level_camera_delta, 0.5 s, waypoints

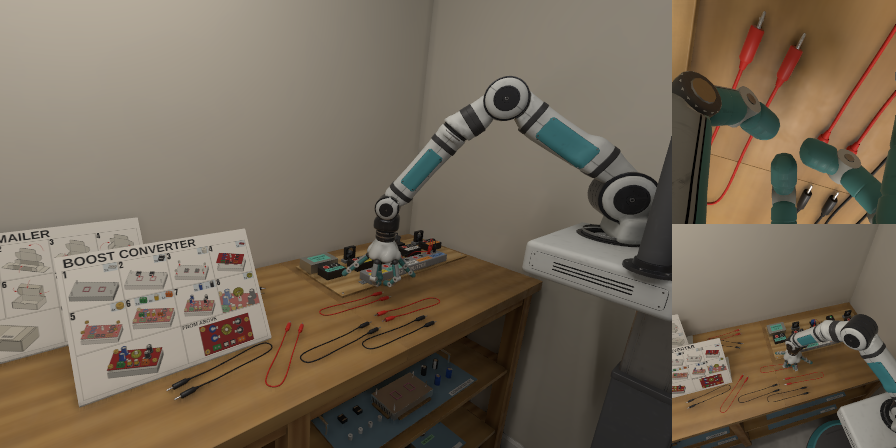R 164 498 1060, 0 100 5, 7 5 -100, 21, tips 0 -19 132, 110 -36 132, 11 15 132, -11 15 132, -113 -37 129. Base. Camera 570, 1 28 96, 100 -4 0

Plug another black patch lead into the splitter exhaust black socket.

R442538359497428499501t500500500i503499497m499499499r500500500l500500500 B500500500
